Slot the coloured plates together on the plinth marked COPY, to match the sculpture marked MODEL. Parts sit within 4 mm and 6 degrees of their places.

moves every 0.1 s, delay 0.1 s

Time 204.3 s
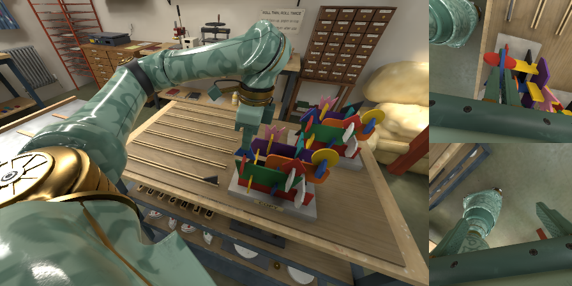C541 R606560223500600500570500428110e610510151 L523573325500600500536500593005e457536346 E546541

L499504500
L499505500
L500505500
L500505500
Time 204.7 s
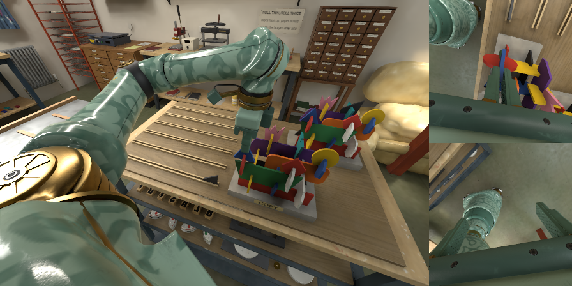C541 R606560223500600500570500428110e610510151 L523575325500600500536500593005e457538346 E546541

L500505499
L500505499
L500503500
hold
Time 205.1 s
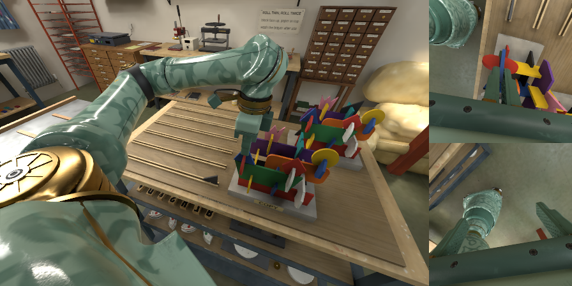C541 R606560223500600500570500428110e610510151 L523577325500600500536500593005e457539346 E546541

hold
L499500500500500500520
hold
hold
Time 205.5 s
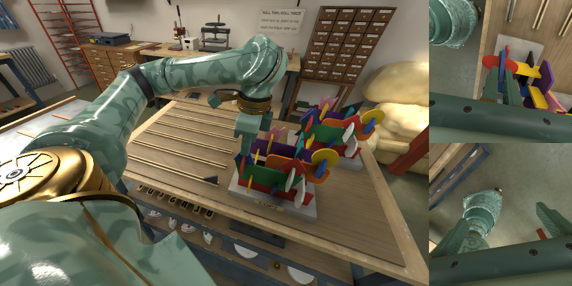C541 R606560223500600500570500428110e610510151 L523577325500600500536500593024e457539346 E546541

L500499499
hold
L500499500
hold
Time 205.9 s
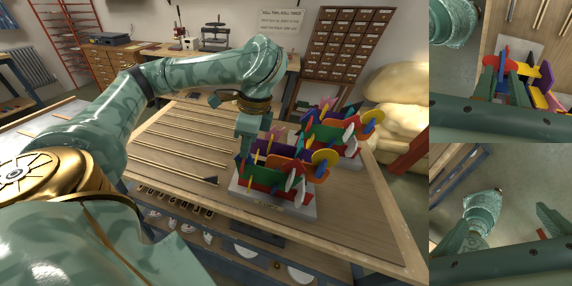C541 R606560223500600500570500428110e610510151 L523577325500600500536500593025e457539346 E546541

hold
hold
L500492499
L499483500
L499474500
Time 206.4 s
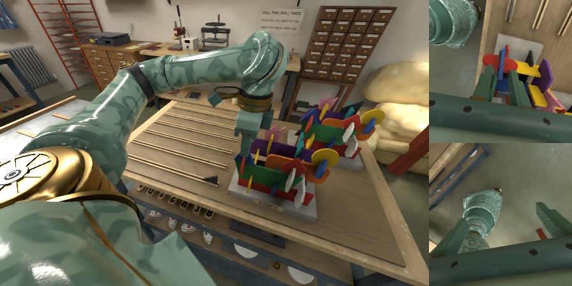C541 R606560223500600500570500428110e610510151 L523573325500600500536500593025e457536346 E546541

L498471501
L493481502
L488495505
L483512508
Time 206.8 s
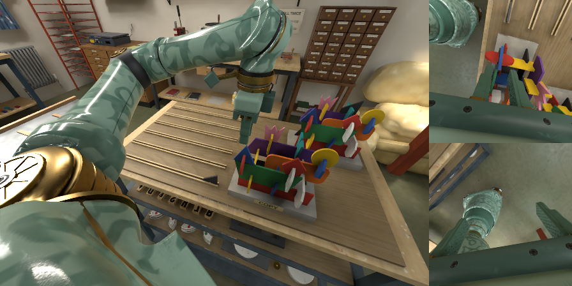C541 R606560223500600500570500428110e610510151 L520565326500600500536500593025e454531346 E546541

L479527510
L474540511
L471547512
L471550512
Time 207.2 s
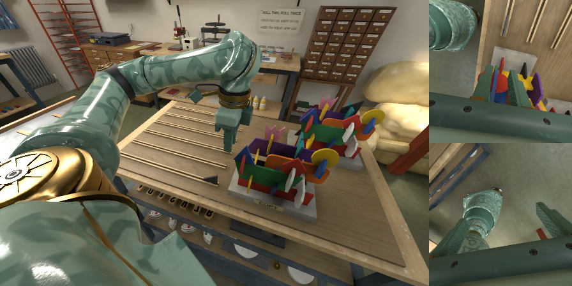C541 R606560223500600500570500428110e610510151 L512579330500600500536500593025e445538345 E546541

L475551510
L483548506
L490541503
L496530501
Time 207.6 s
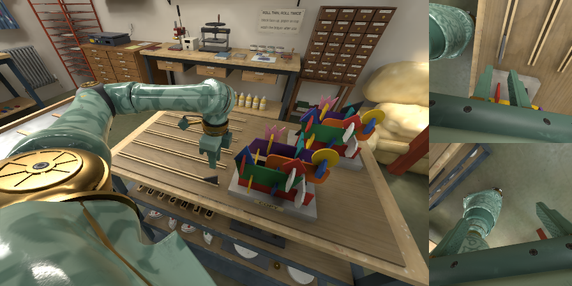C541 R606560223500600500570500428110e610510151 L503602334500600500536500593025e431549340 E546541

L499520500
L500510500
hold
hold
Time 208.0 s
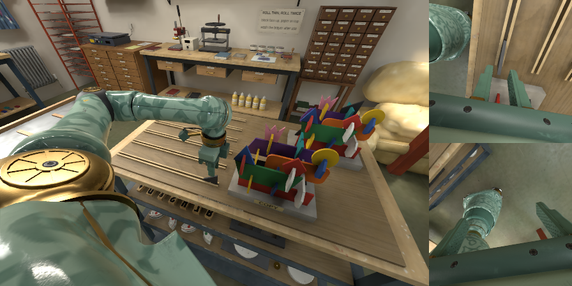C541 R606560223500600500570500428110e610510151 L502607334500600500536500593025e430551339 E546541

hold
L499505500
L499511500500500499496
L499517499
L499520499500500500500
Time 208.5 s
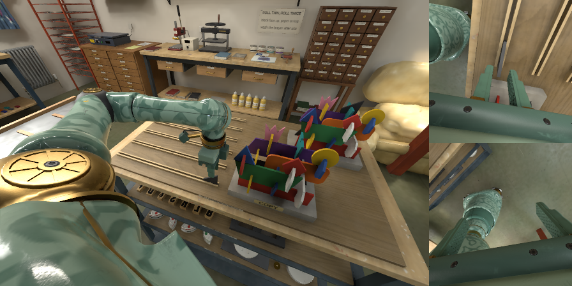C541 R606560223500600500570500428110e610510151 L502611334501600500536500593021e430552339 E546541

L500517499
L500512500
L499507500
hold
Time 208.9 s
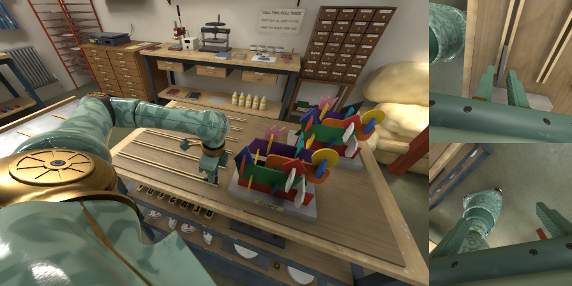C541 R606560223500600500570500428110e610510151 L502617334501600500536500593021e430554339 E546541

hold
L500499499500500500479
hold
hold
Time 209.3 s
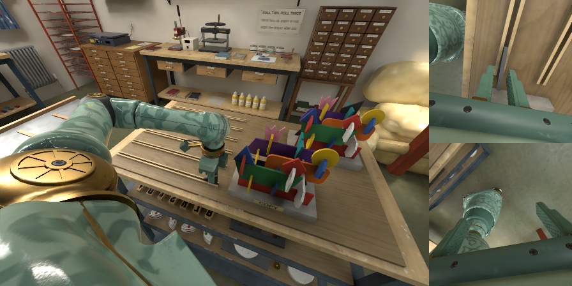C541 R606560223500600500570500428110e610510151 L502618334501600500536500593006e430554339 E546541

hold
hold
hold
L500492500
L500483500
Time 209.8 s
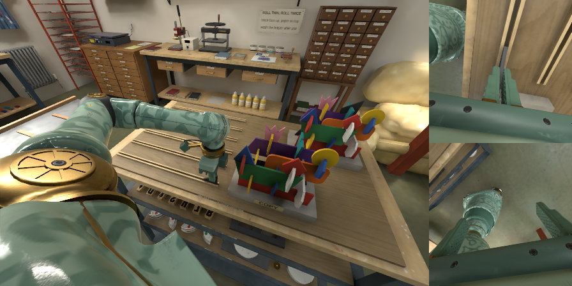C541 R606560223500600500570500428110e610510151 L502616334501600500536500593005e430554339 E546541

L500471500
L500462500
L501452500
L502447500
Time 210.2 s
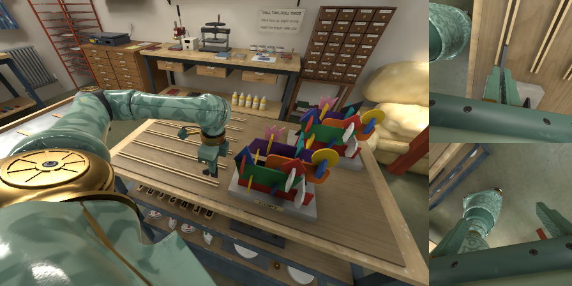C541 R606560223500600500570500428110e610510151 L502601334501600500536499593005e430549339 E546541

L507445500
L514444501
L523448501
L532454502
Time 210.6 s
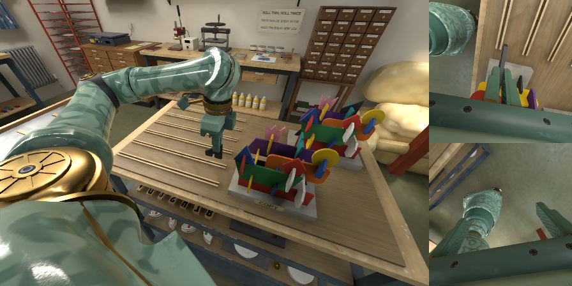C541 R606560223500600500570500428110e610510151 L508578335501600500536500593005e438541343 E546541

L541462502
L548469503
L552476503
L554482503
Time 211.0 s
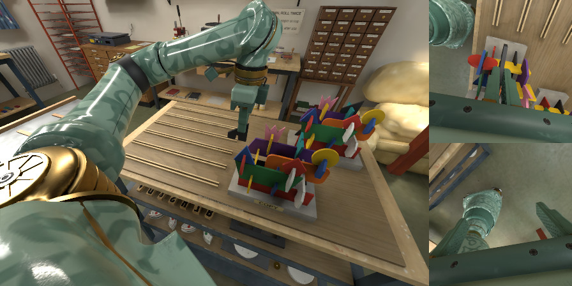C541 R606560223500600500570500428110e610510151 L524565336500600500536500593005e454534346 E546541

L554485503
L554487503
L555487503
L554489503
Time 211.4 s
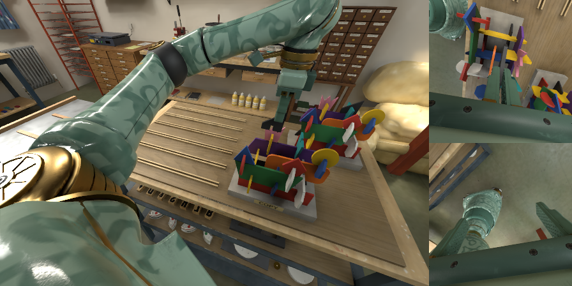C541 R606560223500600500570500428110e610510151 L551557337500600500536500593005e483526341 E546541

L549496503
L542505503
L529517502
L517525501
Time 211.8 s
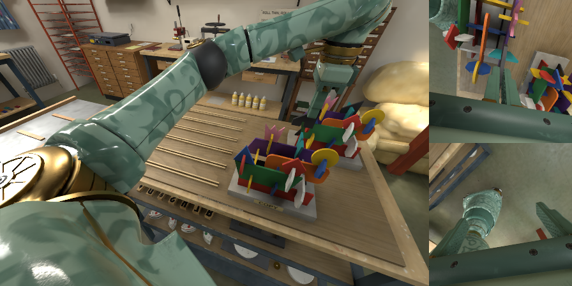C541 R606560223500600500570500428110e610510151 L569558339500600500536500593005e500527334 E546541

L508523501
L502516500500500500500
L500508500
hold
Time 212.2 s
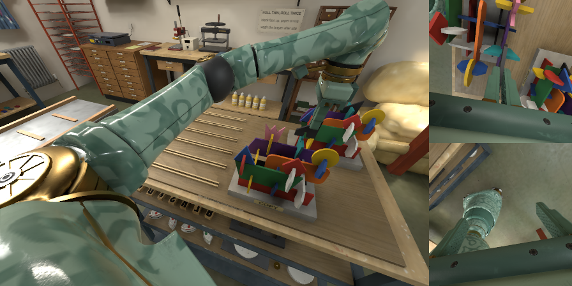C541 R606560223500600500570500428110e610510151 L571566339500600501536499593005e502532334 E546541

hold
hold
L499501500
L499504500
L500505500
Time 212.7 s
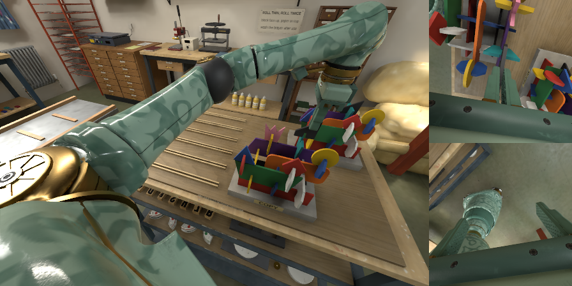C541 R606560223500600500570500428110e610510151 L571567339500600501536499593005e502533334 E546541

L500505500
L500504500
L499504500
L499505499
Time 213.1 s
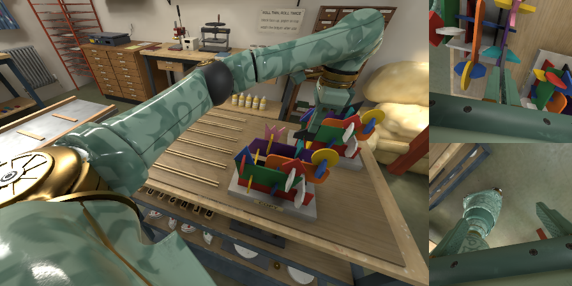C541 R606560223500600500570500428110e610510151 L571569339500600501536499593005e502534334 E546541

L500505499
L500505500
L500505500
L499505500
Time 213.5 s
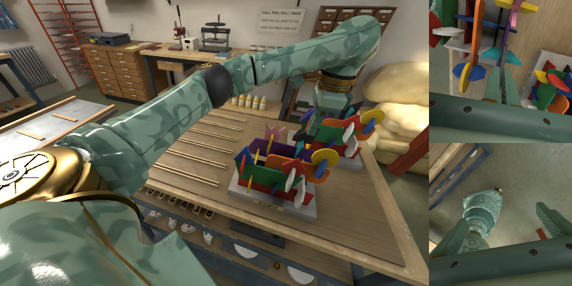C541 R606560223500600500570500428110e610510151 L571571339500600501536499593005e502536335 E546541

L499504500
L499504499
L500505499
L500505500
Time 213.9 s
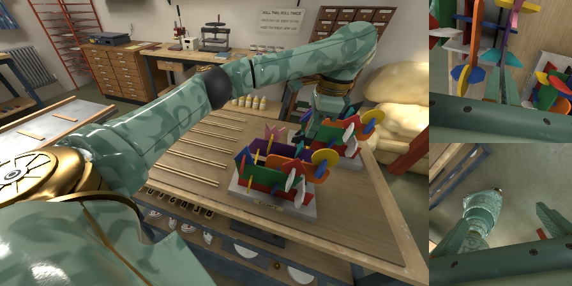C541 R606560223500600500570500428110e610510151 L571573339500600501536499593005e501537335 E546541

L500505500
L499504500
L499503499
L500503499501500502500
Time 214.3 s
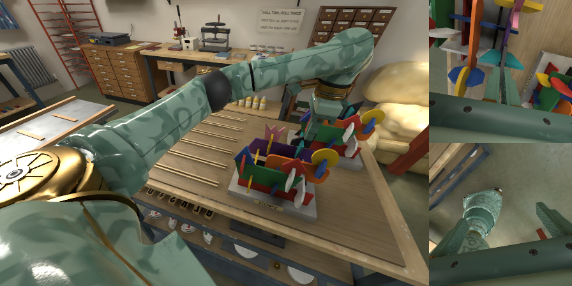C541 R606560223500600500570500428110e610510151 L571575339500600501536499593005e501539335 E546541

L501503499502500505500
L501502499502500505500
hold
hold
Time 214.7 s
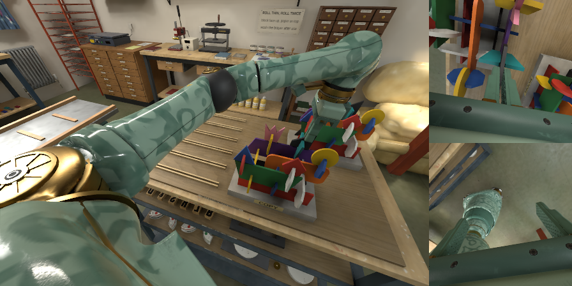C541 R606560223500600500570500428110e610510151 L571576339495600503536499593005e504538333 E546541

hold
hold
L500501500
L500500500
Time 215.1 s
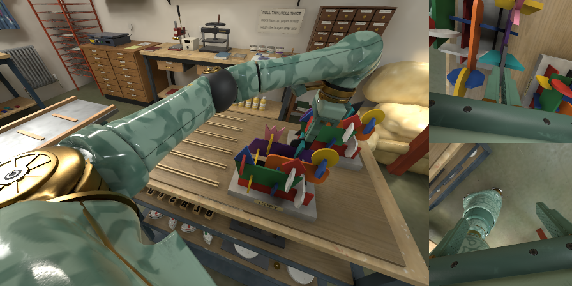C541 R606560223500600500570500428110e610510151 L572576339495600503536499593005e504538333 E546541

hold
hold
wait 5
L500500500500500500521
hold
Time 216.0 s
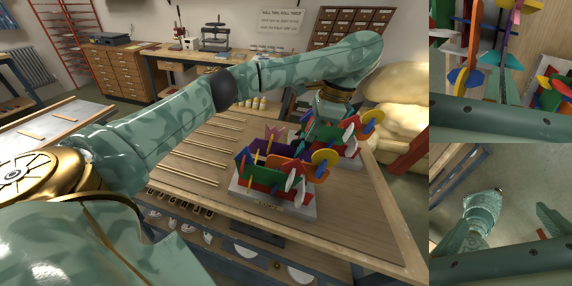C541 R606560223500600500570500428110e610510151 L572576339495600503536499593005e504537333 E546541

L499501500
hold
hold
hold
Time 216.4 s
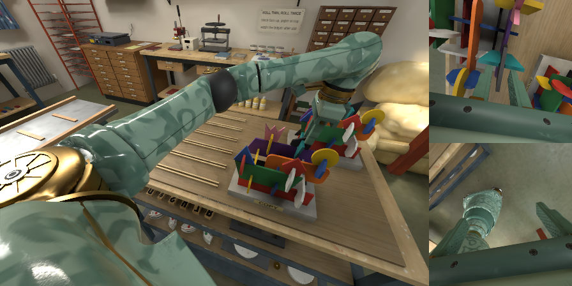C541 R606560223500600500570500428110e610510151 L571576339495600503536499593026e504538333 E546541

L500499499502500502494
L501499499503500503474
L501499499502500503500
hold
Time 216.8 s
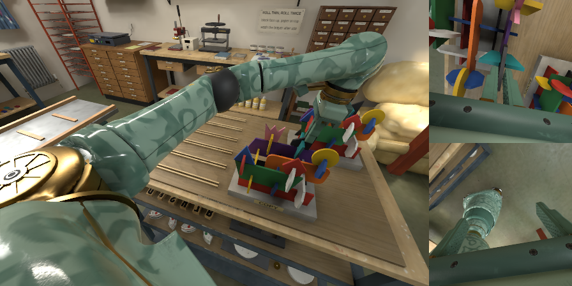C541 R606560223500600500570500428110e610510151 L572576339492600505536498593005e506536332 E546541

hold
hold
hold
L499495500500500499500
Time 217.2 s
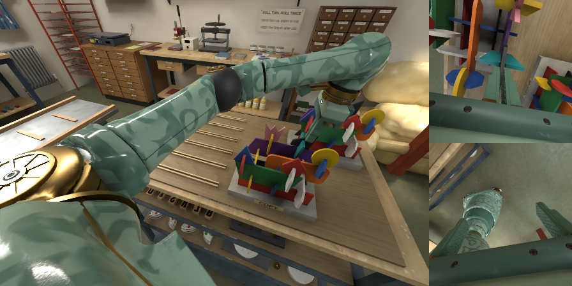C541 R606560223500600500570500428110e610510151 L572576339491599505536498593005e506536331 E546541

L499490500499500498500
L499486500498500497500
L498486500498500496500
L498486500498500496500
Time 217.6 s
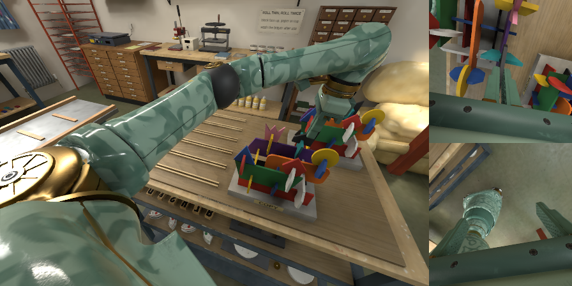C541 R606560223500600500570500428110e610510151 L571571339495600503536498593005e504534333 E546541

L499486500498500496500
L499487500498500497500
L499489500499500498500
L499493500
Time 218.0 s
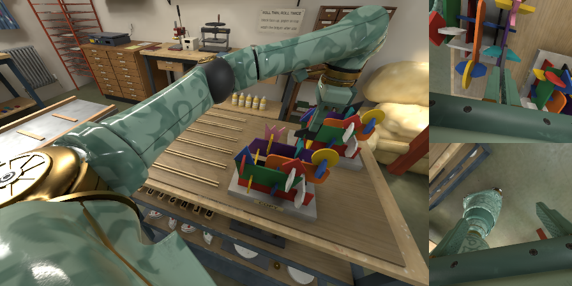C541 R606560223500600500570500428110e610510151 L571566339500600501536499593005e502532334 E546541

hold
hold
hold
L499501500
L499503500500500499500
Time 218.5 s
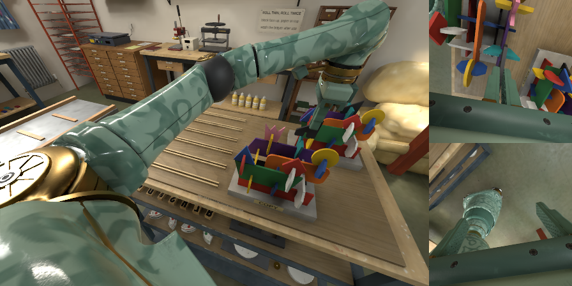C541 R606560223500600500570500428110e610510151 L571566339500600501536499593005e502531334 E546541

L499505501
L499505500499500499500
L500505500
L500505500
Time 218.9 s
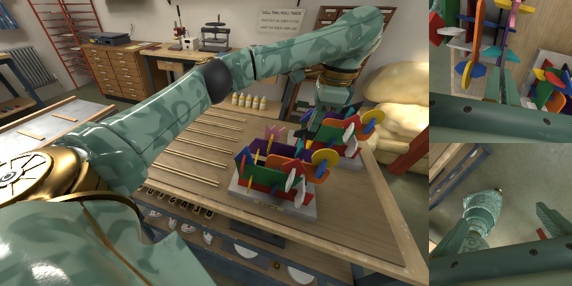C541 R606560223500600500570500428110e610510151 L571568339501600500536499593005e501534335 E546541

L500505499
L499505499
L499505500
L500505500
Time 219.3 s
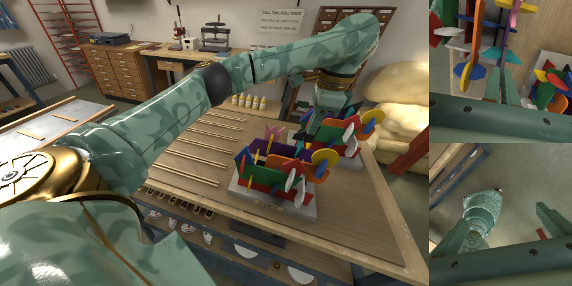C541 R606560223500600500570500428110e610510151 L571570339501600500536499593005e501535335 E546541

L500504500
L500504499
L499505500
L499505500
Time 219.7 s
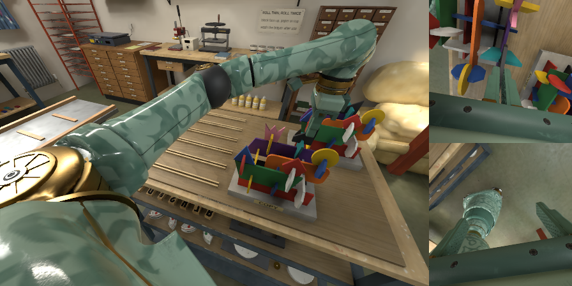C541 R606560223500600500570500428110e610510151 L571573339501600500536499593005e501537335 E546541

L499505500
L500505500
L500504500
L500503499
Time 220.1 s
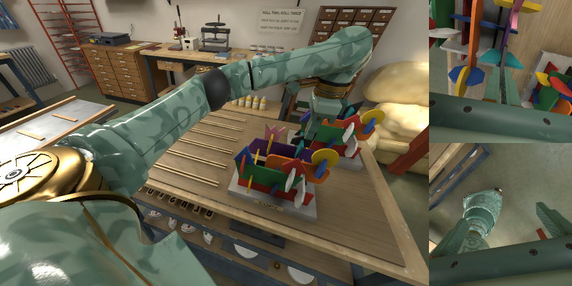C541 R606560223500600500570500428110e610510151 L571575339501600500536499593005e501538335 E546541

L499503499
L500503499501500503500
L501503500502500506500
hold
